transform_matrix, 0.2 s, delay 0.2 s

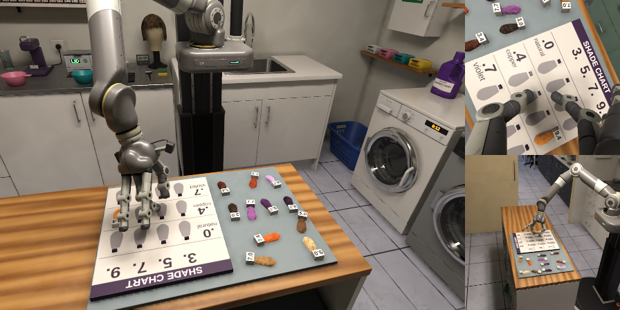R 608 -230 106, 20 27 -94, 89 -45 6, 33, tips 0 -29 176, 30 125 157, 0 27 178, -30 125 157. Base. Camera 1218 -208 617, -81 24 -53, 26 97 4
matrix: 0.412 0.889 0.201 0.608 0.847 -0.455 0.275 -0.230 0.336 0.057 -0.940 0.106; gripper: 0.033; thumb: 0.000 -0.029 0.176; index: 0.030 0.125 0.157; middle: 0.000 0.027 0.178; ring: -0.030 0.125 0.157
base: 0.000 0.000 0.000

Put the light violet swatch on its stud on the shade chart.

matrix: -0.035 0.999 0.039 0.611 0.949 0.021 0.316 -0.153 0.315 0.048 -0.948 0.106; middle: 0.000 0.026 0.178
